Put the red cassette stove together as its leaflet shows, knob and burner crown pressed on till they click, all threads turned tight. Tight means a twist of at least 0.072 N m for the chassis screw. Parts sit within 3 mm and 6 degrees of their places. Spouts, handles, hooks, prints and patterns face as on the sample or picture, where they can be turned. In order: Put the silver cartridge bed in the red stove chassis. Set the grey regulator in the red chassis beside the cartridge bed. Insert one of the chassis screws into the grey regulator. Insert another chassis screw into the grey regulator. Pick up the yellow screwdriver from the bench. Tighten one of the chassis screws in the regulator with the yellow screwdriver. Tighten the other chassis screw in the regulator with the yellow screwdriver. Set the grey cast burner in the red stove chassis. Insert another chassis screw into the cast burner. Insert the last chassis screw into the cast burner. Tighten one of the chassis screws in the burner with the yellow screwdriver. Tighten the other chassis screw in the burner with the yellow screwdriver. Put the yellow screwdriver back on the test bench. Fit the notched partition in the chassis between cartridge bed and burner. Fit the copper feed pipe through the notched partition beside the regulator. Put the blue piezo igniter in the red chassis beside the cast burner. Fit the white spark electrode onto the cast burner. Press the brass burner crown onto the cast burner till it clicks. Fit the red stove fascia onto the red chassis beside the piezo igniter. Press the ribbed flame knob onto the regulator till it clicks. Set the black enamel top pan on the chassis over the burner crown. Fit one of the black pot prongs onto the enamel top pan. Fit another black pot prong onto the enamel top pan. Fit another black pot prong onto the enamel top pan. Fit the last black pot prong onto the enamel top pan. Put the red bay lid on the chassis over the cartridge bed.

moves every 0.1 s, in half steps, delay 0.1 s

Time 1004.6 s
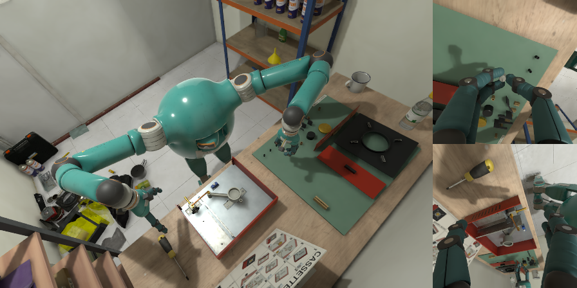C556 R424692311527596508468501595126t500425645i512574647m488574647e346660338 L544715373500600500415500553000t500509645i512491647m488493646e585656435

L428478429500468500500
L427482431498468501500i500506498m500502500e463476405
L427484431498468501500
L429488431498468501500
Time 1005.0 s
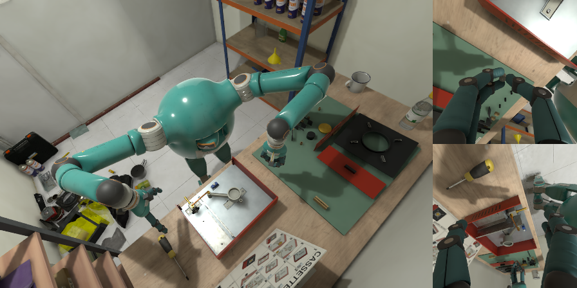C556 R424692311527596508468501595126t500425645i512574647m488574647e346660338 L528710358500600500405500531000t500509645i512491647m488493647e577652414

L428492429500468500500i500504498m500503498
L428496429500468500500
L427500429498468501500e436488426
L427502431498470501500
